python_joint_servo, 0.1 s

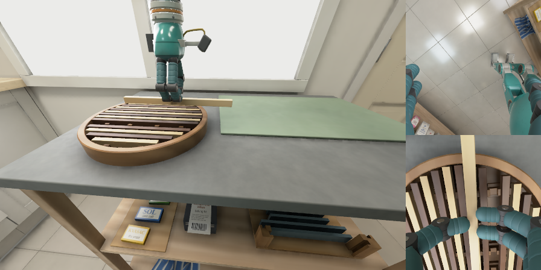R joints 85 71 -75 107 -86 82 106, 447 -255 90, 0 0 -100, -61 79 0, 6, tips 0 -13 129, 12 11 130, -12 11 130. L joints 61 100 -18 110 -64 115 -52, 321 403 312, 0 -1 -100, 0 -100 1, 126, tips 0 75 145, 12 -74 147, -12 -74 147. Torso joints 481. Base. Head -46 33. Camera 170 -64 197, 59 -61 -54, -72 -70 0
right.servo_j([1.486, 1.247, -1.314, 1.861, -1.500, 1.439, 1.843])
right.gripper.move(0.006)
right.move_thumb(0.000, -0.013, 0.129)
right.move_index(0.012, 0.011, 0.130)
right.move_middle(-0.012, 0.011, 0.130)
left.servo_j([1.061, 1.752, -0.310, 1.921, -1.124, 2.001, -0.911])
left.gripper.move(0.126)
left.move_thumb(0.000, 0.075, 0.145)
left.move_index(0.012, -0.074, 0.147)
left.move_middle(-0.012, -0.074, 0.147)
torso.move(0.481)
base.move(0.000, 0.000, 0.000)
head.move(-0.800, 0.567)

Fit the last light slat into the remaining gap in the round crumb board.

right.servo_j([1.544, 1.075, -1.350, 1.734, -1.515, 1.437, 1.880])
right.gripper.move(0.000)
right.move_thumb(0.000, -0.008, 0.127)
right.move_index(0.012, 0.008, 0.129)
right.move_middle(-0.012, 0.007, 0.128)
left.servo_j([1.062, 1.760, -0.305, 1.921, -1.118, 2.000, -0.912])
torso.move(0.480)
head.move(-0.799, 0.567)
